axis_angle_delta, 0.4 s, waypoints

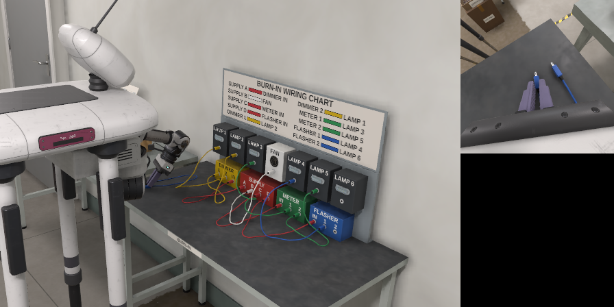R 595 431 27, -55 19 -81, 33 94 0, 10. Camera -460 -1277 922, 62 70 -35, 76 -65 4

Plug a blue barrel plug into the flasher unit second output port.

position: 2.1 -1.2 6.2; rotation: 0.00 0.00 -1.00 28.0; gripper: 0.0
